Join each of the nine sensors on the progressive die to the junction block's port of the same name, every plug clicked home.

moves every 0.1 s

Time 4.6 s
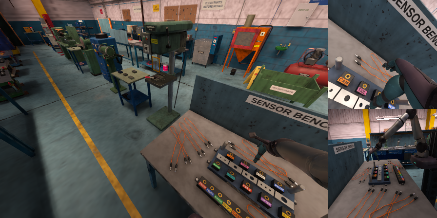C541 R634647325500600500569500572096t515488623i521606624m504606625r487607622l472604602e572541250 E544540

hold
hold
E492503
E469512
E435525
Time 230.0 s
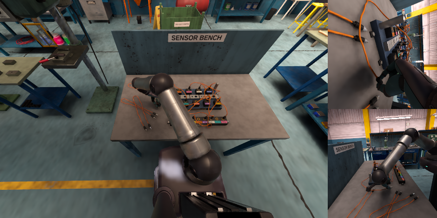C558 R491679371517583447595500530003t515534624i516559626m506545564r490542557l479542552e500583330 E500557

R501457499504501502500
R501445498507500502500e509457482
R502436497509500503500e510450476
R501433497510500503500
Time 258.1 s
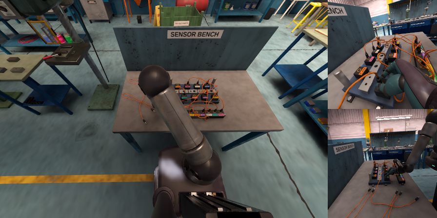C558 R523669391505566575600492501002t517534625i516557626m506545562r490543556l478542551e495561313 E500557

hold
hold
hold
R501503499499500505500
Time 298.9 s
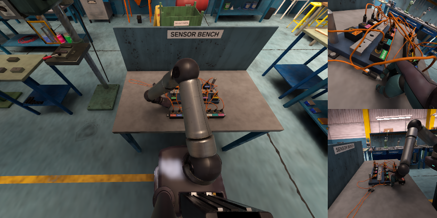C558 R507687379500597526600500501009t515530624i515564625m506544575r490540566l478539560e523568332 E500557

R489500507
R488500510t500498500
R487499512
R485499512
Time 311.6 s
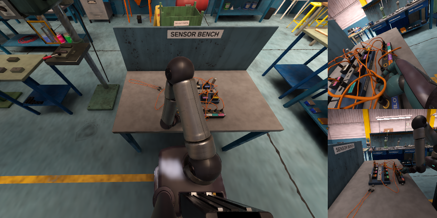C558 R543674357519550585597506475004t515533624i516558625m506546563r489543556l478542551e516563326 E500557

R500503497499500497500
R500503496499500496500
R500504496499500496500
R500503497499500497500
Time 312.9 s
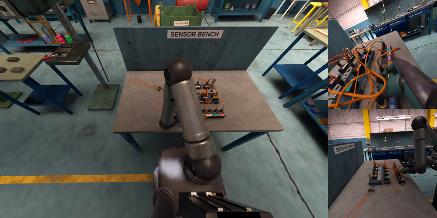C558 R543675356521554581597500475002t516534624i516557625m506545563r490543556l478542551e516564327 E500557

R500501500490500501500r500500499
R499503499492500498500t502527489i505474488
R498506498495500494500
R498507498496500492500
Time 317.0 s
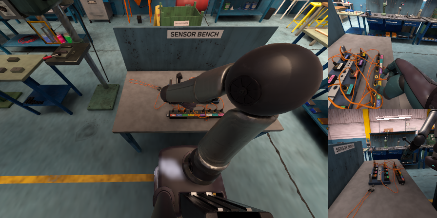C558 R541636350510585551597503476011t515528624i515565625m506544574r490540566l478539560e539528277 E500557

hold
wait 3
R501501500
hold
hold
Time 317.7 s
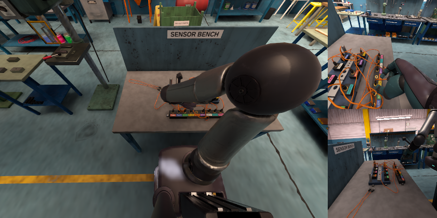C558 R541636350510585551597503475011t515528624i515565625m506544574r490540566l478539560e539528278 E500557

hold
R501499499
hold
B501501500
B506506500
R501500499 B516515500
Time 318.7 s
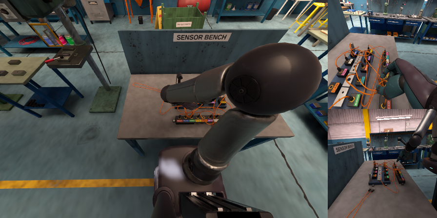C558 R541636350510585551597503476011t515528624i515565625m506544574r490540566l478539560e539528278 E500557

B540538501
B533532500
B524523500
B513513500
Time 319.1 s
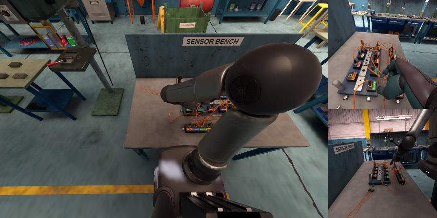C558 R542636349511586551597503475011t515528624i515565625m506544574r490540566l478539560e540528276 E500557

hold
hold
hold
hold
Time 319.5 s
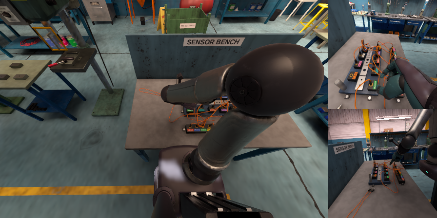C558 R541636350510585551597503475011t515528624i515565625m506544574r490540566l478539560e539528277 E500557

hold
hold
hold
hold
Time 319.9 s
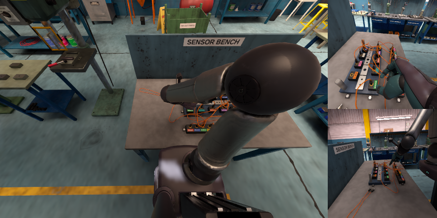C558 R541636350510585551597503475011t515528624i515565625m506544574r490540566l478539560e539528278 E500557

R502495500498498501500
R502491501496496501500
R500489506494493501500
R495490512492491501500
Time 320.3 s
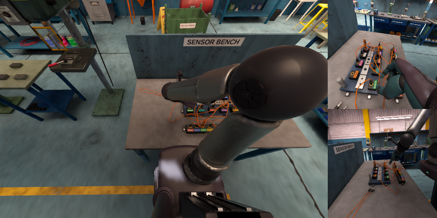C558 R541634350508587548598503479011t515528624i515565625m506544574r490540566l478539560e539527275 E500557

R491493518490489501500
R487495523489488501500
R485496527487486501500
R482497530486485501500
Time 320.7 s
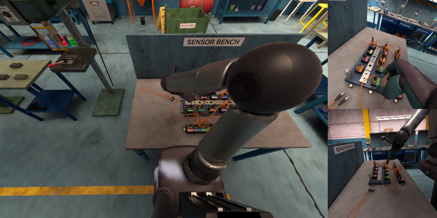C558 R536632358500594535600502494011t515528624i515565625m506544574r490540566l478539560e540528278 E500557

R481497532485484500500
R480498533484483499500
R480499534484483499500
R480501534484483498500
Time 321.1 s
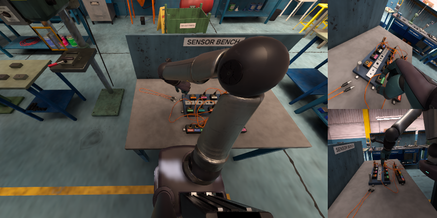C558 R529632369496599516599502513011t515528624i515565625m506544574r490540566l478539560e540531289 E500557

R480504533485483497500
R480507532485483496500
R481512530486483495500
R482516529486483495500
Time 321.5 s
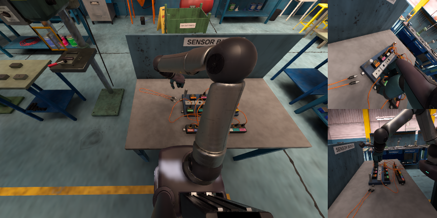C558 R523634378499600500595501530011t515528624i515565625m506544574r490540566l478539560e539538302 E500557

R483522526486483494500
R485526523486483493500
R487530519486483493500
R489533515487483492500
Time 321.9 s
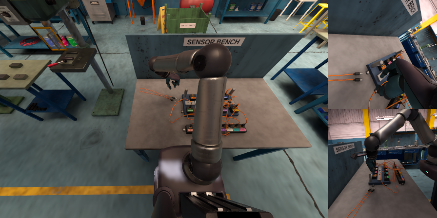C558 R517644387509598482586501550011t515528624i515565625m506544574r490540566l478539560e536547316 E500557

R491535512487483491500
R492537510488483490500
R493537509488483490500
R494538508489483490500
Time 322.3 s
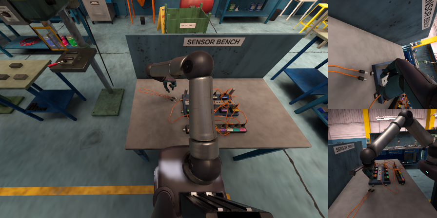C558 R515656390525592471575501566011t515528624i515565625m506544574r490540566l478539560e531558326 E500557

R494537507489483489500
R494537506490484489500
R494535505491485489500
R495532504493486489500
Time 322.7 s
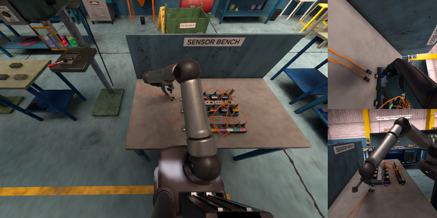C558 R513668392543584466561501579011t515528624i515565625m506544574r490540566l478539560e524569332 E500557

R496529504495488491500
R497527502496491493500
R498524502498494496500
R500521500499497498500
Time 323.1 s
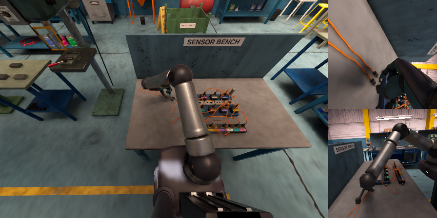C558 R513677393553578467553500585011t515528624i515565625m506544574r490540566l478539560e519577336 E500557

R500513500
hold
hold
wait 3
R501499498
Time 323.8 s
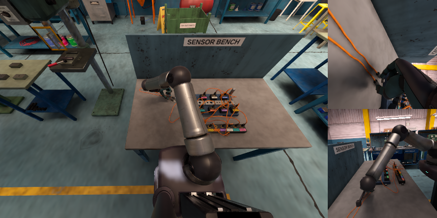C558 R512680394553578467553500585011t515528624i515565625m506544574r490540566l478539560e518579337 E500557

hold
hold
hold
R503503499
R505508499
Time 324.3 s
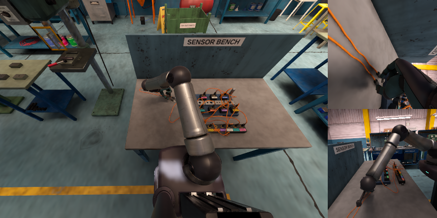C558 R513680393553578468553500585011t515528624i515565625m506544574r490540566l478539560e519579337 E500557

R507513498
R507515498e496509503
R508514496500501499500
R509511495
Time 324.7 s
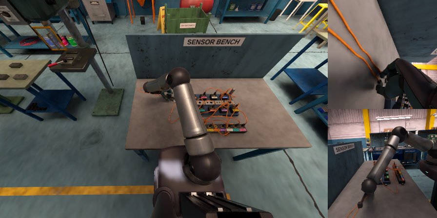C558 R514685393553578467553500585011t515528624i515565625m506544574r490540566l478539560e518582337 E500557

R511506492
R513503491
R513500492
R511500494
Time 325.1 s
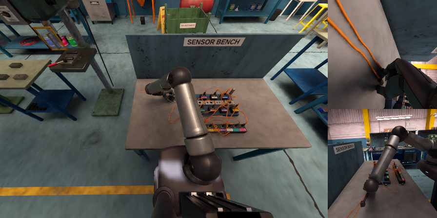C558 R518687390553578467553499585011t515528624i515565625m506544574r490540566l478539560e519581337 E500557

R507499496
hold
R502499498
hold
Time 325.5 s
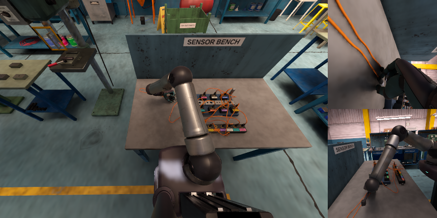C558 R520687390553578467553499585011t515528624i515565625m506544574r490540566l478539560e520580337 E500557

hold
hold
Rt500501500i500499500
Rt500503500i500496500
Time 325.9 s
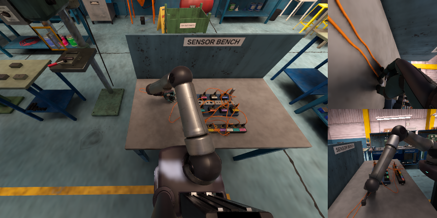C558 R520687390553578467553499585010t515529624i515565625m506544574r490540566l478539560e520580337 E500557

hold
Rt500503500i500496500
Rt500503500i501496500
Rt500503500i501496500
Rt499503500i500497500
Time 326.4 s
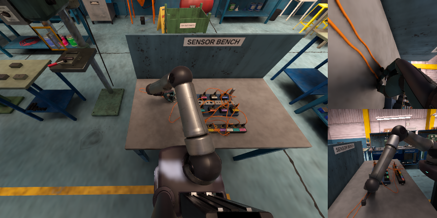C558 R520687390553578467553499585005t515532624i516560626m506544574r490540566l478539560e520580337 E500557

Rt500503499i500495498
Rt501510497i502489496m500500497r500500498l501501498
Rt501512496i502487495r500500497
Rt501507498i501494498m500500497l501501497
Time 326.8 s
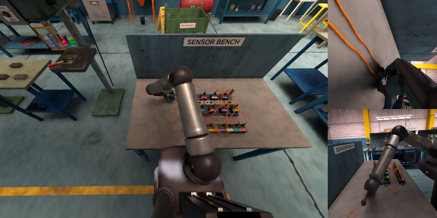C558 R520687390553578467553499585003t515533624i516558625m507544572r490540564l479540558e520580337 E500557

R501499500t501506498i501495498m500500497r500500497
Rm500500497r500500497l500500498
R502499501m500500497r500500497l500500498
R503499501m500500497r500500497l500500498
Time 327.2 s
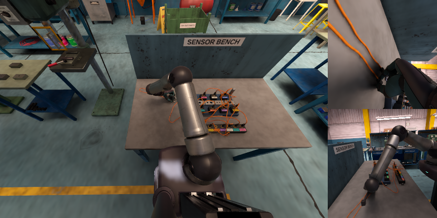C558 R520687390553578467553499585003t515533624i516559625m507544568r490540561l479540555e520580337 E500557

R503499501
Rm500500497r500501498l500501498
R501497500
R501494499
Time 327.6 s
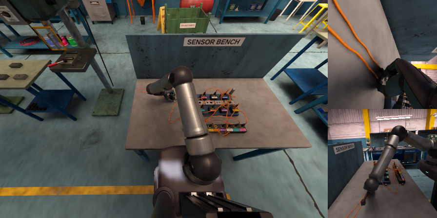C558 R520686391553578467553499585003t515533624i516559625m507544565r490541559l478541553e520580337 E500557

R501490499m500501499r500501499l500501499
R501487499
R501486499
R500486499r499501499
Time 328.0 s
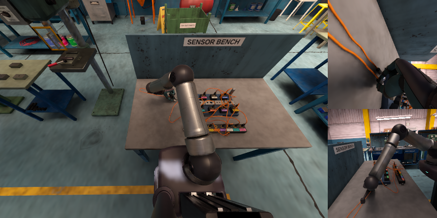C558 R520683391554578467553499585004t515533624i516559625m507545564r490541558l478542552e521577336 E500557

R500489499
hold
hold
R501499499
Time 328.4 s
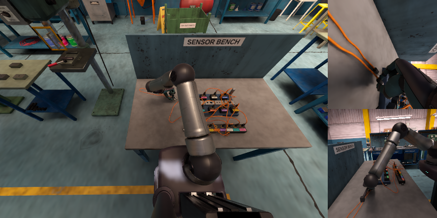C558 R520680391553578467553499585004t515533624i516559625m507545564r489542557l478542552e522576336 E500557

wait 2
R501488499
R501475499500500501500
R502457499502500504500
R503446498504500508500
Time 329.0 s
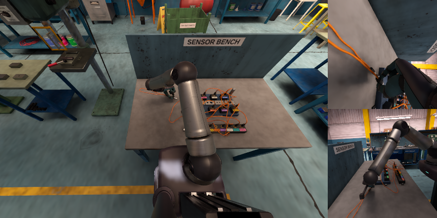C558 R520674390552579467553500585004t515533624i516559625m507545564r489542557l478542552e523571333 E500557

R503436498506500510500
R502433498507500511500
R502432498507500511500
R503435498506500511500
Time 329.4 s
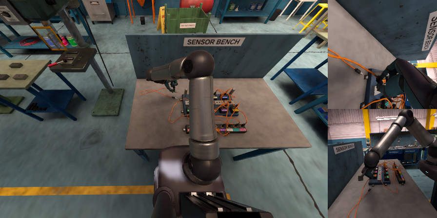C558 R520653391543587474553500585004t515533624i516559625m507545564r489542557l478542552e532555323 E500557

R503444498505500509500
R503455498504500507500
R501472498503500504500
Rt502506499i500495499
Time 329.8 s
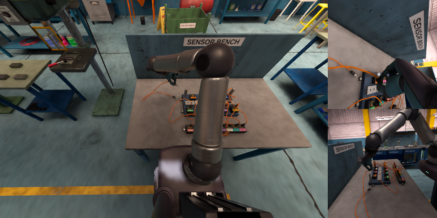C558 R520637391534591478553500585004t515533624i516559625m507545564r489542557l478542552e537546314 E500557

hold
hold
Rt501506498i501493498
hold
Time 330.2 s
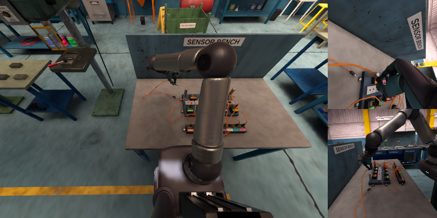C558 R520636391534592479553500585003t517534624i516559625m507545564r489542557l478542552e537545314 E500557

hold
B500497500
B500489500
B500477500
